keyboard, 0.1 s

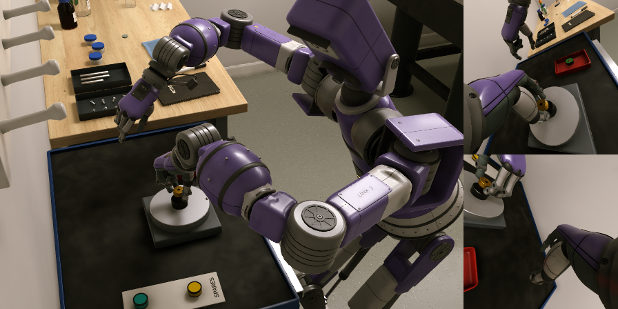R -256 763 1082, -33 94 8, -50 -10 -86, 35, tips 16 12 124, 15 81 125, 6 43 74, -10 40 66. L -126 797 904, 0 100 -1, 67 0 -74, 28, tips 15 -25 125, 24 -68 125, 6 -68 125, -10 -40 65. Base. Camera 888, 0 61 79, 100 1 0

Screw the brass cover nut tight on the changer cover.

L> q10
